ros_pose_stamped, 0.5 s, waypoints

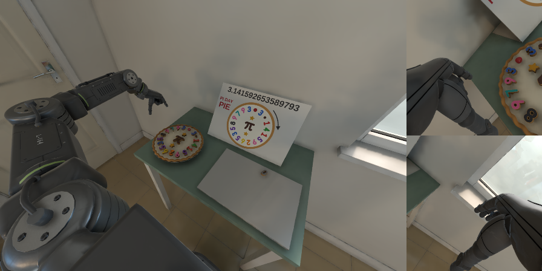R 521 -317 328, 0 0 -100, 100 0 0, 81, tips 13 -10 103, 18 89 104, 3 90 105, -11 90 102, -24 88 86. L 499 581 186, 1 0 -100, -98 18 -1, 59, tips 12 10 103, 13 -88 104, 5 -37 62, -8 -33 55, -18 -33 50. Base. Camera 120 48 588, 59 41 -69, 57 -82 0
right_pose: {position: {x: 0.5211, y: -0.3172, z: 0.3283}, orientation: {x: -0.707, y: -0.707, z: 0.001, w: 0.000}}
right_gripper: {position: 0.0806}
right_thumb: {thumb_x: 0.0125, thumb_y: -0.0104, thumb_z: 0.1033}
right_index: {index_x: 0.0177, index_y: 0.0890, index_z: 0.1043}
right_middle: {middle_x: 0.0033, middle_y: 0.0896, middle_z: 0.1053}
right_ring: {ring_x: -0.0105, ring_y: 0.0899, ring_z: 0.1022}
right_little: {little_x: -0.0237, little_y: 0.0878, little_z: 0.0858}
left_pose: {position: {x: 0.4986, y: 0.5814, z: 0.1861}, orientation: {x: -0.641, y: 0.767, z: -0.001, w: 0.004}}
left_gripper: {position: 0.0594}
left_thumb: {thumb_x: 0.0124, thumb_y: 0.0099, thumb_z: 0.1031}
left_index: {index_x: 0.0127, index_y: -0.0875, index_z: 0.1043}
left_middle: {middle_x: 0.0055, middle_y: -0.0365, middle_z: 0.0620}
left_ring: {ring_x: -0.0080, ring_y: -0.0334, ring_z: 0.0551}
left_little: {little_x: -0.0178, little_y: -0.0329, little_z: 0.0502}
base: {forward: 0.0000, left: 0.0000, turn_left: 0.000}

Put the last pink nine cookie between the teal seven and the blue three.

right_pose: {position: {x: 0.5216, y: -0.3173, z: 0.3281}, orientation: {x: -0.708, y: -0.707, z: 0.001, w: 0.000}}
left_pose: {position: {x: 0.4854, y: 0.5941, z: 0.2021}, orientation: {x: -0.639, y: 0.770, z: 0.000, w: -0.001}}
left_gripper: {position: 0.0597}
left_thumb: {thumb_x: 0.0124, thumb_y: 0.0103, thumb_z: 0.1030}
left_index: {index_x: 0.0127, index_y: -0.0893, index_z: 0.1041}
left_little: {little_x: -0.0175, little_y: -0.0330, little_z: 0.0493}
base: {forward: -0.0001, left: 0.0001, turn_left: 0.000}
